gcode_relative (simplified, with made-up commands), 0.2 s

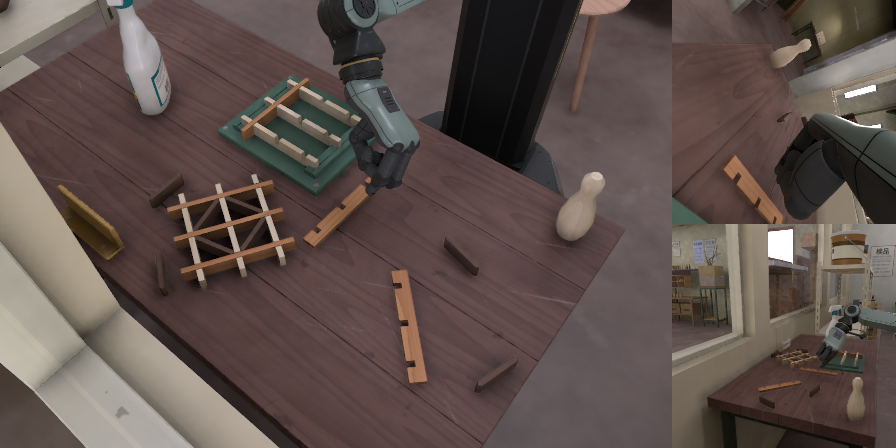R 616 13 60, 49 -7 -87, 14 99 0, 0, tips 28 54 97, 23 58 149, 8 53 90, -13 48 80. Base. Camera 1151 296 777, -50 -33 -80, -52 85 -2

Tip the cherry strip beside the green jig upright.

G91 G1 X-0.8 Y0.1 Z-18.4
